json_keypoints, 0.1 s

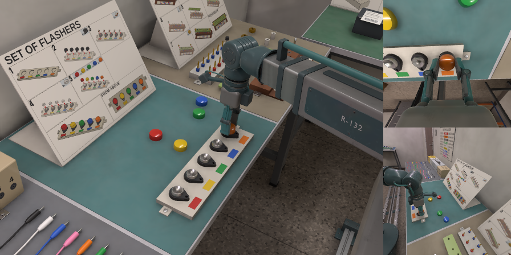R 538 -213 44, 0 0 -100, 0 -100 0, 36. Camera 213 649 771, 35 -69 -63, -86 -50 6
{"arm": {"points": [538.2, -213.0, 163.6, 538.2, -184.8, 43.6, 538.0, -240.9, 43.5]}}

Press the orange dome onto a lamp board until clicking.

{"arm": {"points": [538.2, -213.0, 161.6, 538.1, -189.8, 41.6, 538.0, -235.9, 41.6]}}
